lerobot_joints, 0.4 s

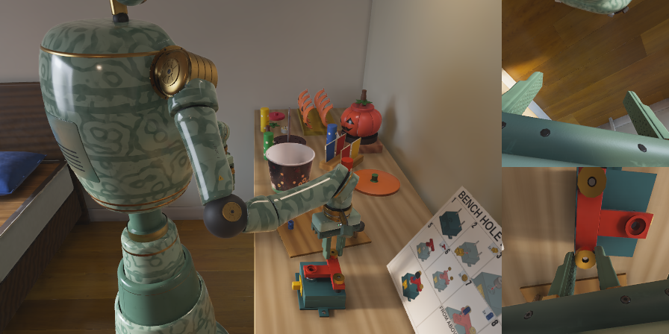R joints -23 35 30 103 79 -114 -39, 225 -529 96, 0 0 -100, -87 49 0, 26. L joints 13 -1 -38 86 45 -116 77, 346 41 31, 0 0 -100, 0 100 0, 110. Torso joints 446. Base. Camera -468 -922 773, 63 62 -48, 69 -72 -3
{"right_j1.pos": -22.9, "right_j2.pos": 34.9, "right_j3.pos": 30.0, "right_j4.pos": 102.8, "right_j5.pos": 79.0, "right_j6.pos": -113.6, "right_j7.pos": -39.1, "right_grip.pos": 23, "left_j1.pos": 13.4, "left_j2.pos": -0.9, "left_j3.pos": -38.5, "left_j4.pos": 85.8, "left_j5.pos": 44.6, "left_j6.pos": -116.2, "left_j7.pos": 77.3, "left_grip.pos": 100, "t1.pos": 446.4, "forward.pos": 0.0, "left.pos": 0.0, "turn_left.pos": 0.0}

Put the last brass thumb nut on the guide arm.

{"right_j1.pos": -18.9, "right_j2.pos": 29.4, "right_j3.pos": 33.3, "right_j4.pos": 102.3, "right_j5.pos": 76.4, "right_j6.pos": -118.9, "right_j7.pos": 10.3, "right_grip.pos": 18, "left_j1.pos": 13.5, "left_j2.pos": -0.9, "left_j3.pos": -38.5, "left_j4.pos": 85.6, "left_j5.pos": 44.6, "left_j6.pos": -116.0, "left_j7.pos": 77.3, "left_grip.pos": 100, "t1.pos": 446.9, "forward.pos": -0.1, "left.pos": 0.0, "turn_left.pos": 0.0}
